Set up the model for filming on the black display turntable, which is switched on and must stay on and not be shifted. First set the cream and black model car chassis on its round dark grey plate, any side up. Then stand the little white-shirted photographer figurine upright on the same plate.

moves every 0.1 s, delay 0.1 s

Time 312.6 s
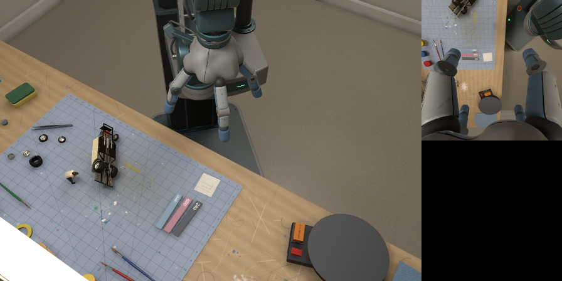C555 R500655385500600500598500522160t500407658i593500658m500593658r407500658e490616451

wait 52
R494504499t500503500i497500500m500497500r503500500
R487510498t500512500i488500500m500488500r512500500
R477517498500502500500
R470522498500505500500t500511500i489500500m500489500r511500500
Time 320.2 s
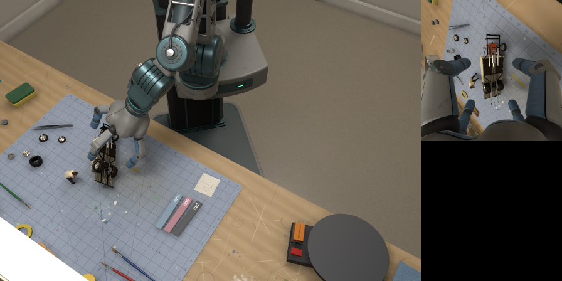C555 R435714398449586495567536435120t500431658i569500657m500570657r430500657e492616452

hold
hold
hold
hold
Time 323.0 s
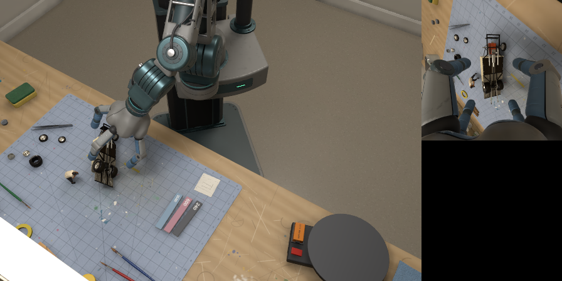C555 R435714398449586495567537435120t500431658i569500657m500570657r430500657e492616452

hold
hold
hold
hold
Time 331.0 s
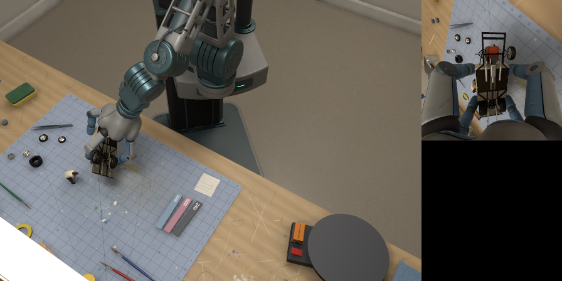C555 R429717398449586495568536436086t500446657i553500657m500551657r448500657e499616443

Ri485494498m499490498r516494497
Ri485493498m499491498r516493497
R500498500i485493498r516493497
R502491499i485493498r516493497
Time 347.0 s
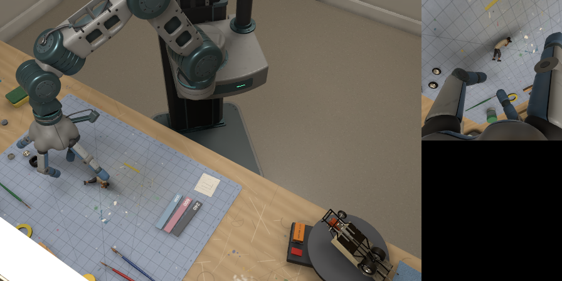C555 R405715383493598483462482409037t500472658i625500638m500528658r376500638e464623432

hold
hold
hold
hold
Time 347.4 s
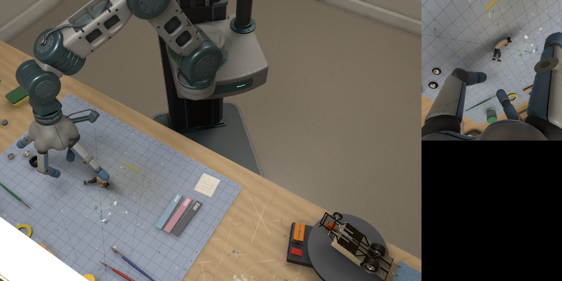C555 R405715383493598483462482409037t500472658i625500638m500528658r376500638e464623432

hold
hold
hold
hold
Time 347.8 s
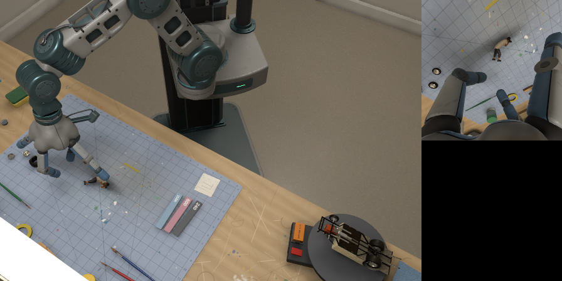C555 R405715383493598483462482409037t500472658i625500638m500528658r376500638e464623432

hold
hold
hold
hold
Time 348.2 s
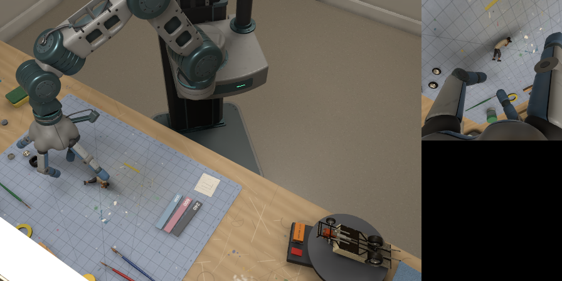C555 R405715383493598483462482409037t500472658i625500638m500528658r376500638e464623432

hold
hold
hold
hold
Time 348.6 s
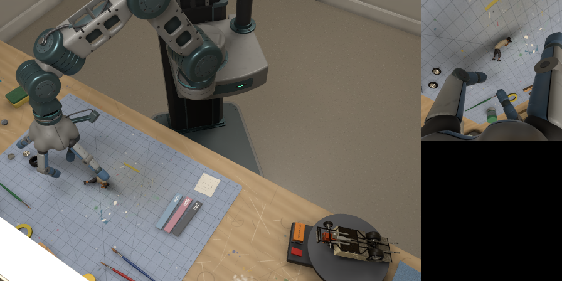C555 R405715383493598483462482409037t500472658i625500638m500528658r376500638e464623432

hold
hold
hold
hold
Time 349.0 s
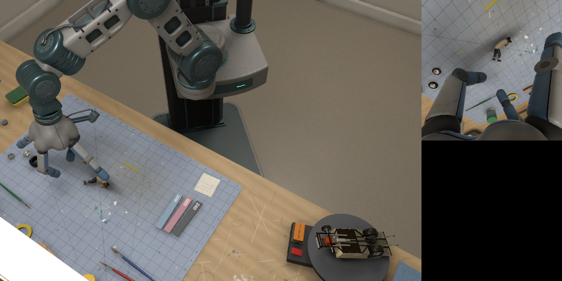C555 R405715383493598483462482409037t500472658i625500638m500528658r376500638e464623432

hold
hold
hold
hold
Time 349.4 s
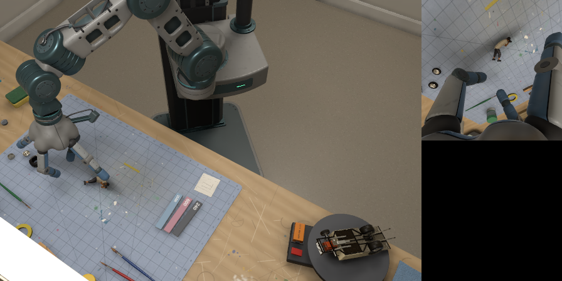C555 R405715383493598483462482409037t500472658i625500638m500528658r376500638e464623432

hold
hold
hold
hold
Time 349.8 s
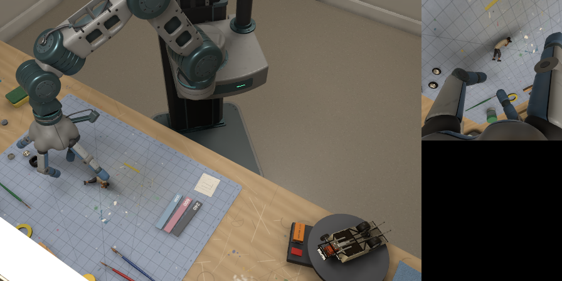C555 R405715383493598483462482409037t500472658i625500638m500528658r376500638e464623432

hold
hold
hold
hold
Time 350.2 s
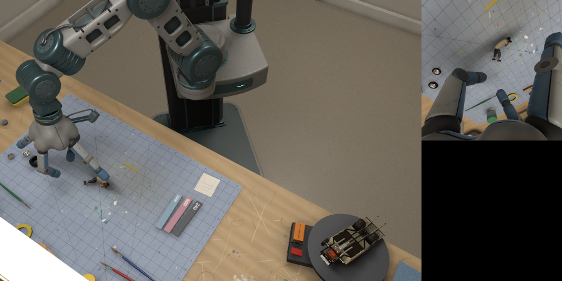C555 R405715383493598483462482409037t500472658i625500638m500528658r376500638e464623432

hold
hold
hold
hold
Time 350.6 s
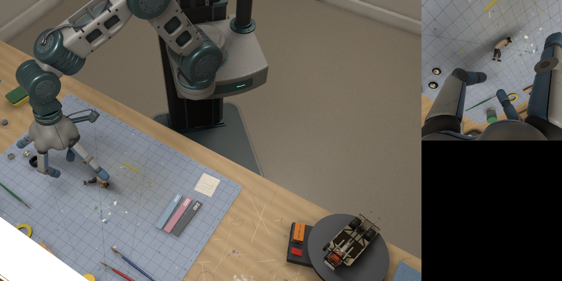C555 R405715383493598483462482409037t500472658i625500638m500528658r376500638e464623432

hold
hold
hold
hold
